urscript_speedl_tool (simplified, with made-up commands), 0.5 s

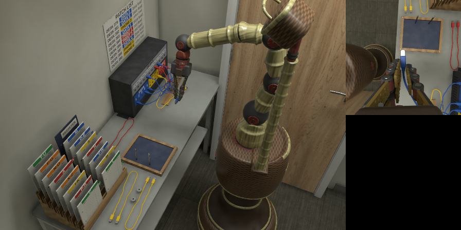R 26 1169 1312, -9 97 -23, -95 -1 32, 10. Camera 2308, 0 71 71, 100 0 0

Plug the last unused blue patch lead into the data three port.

speedl(in_tool([0.028, 0.011, -0.076, -0.02, 0.08, 0.06]), a=5)
rq_move(255)
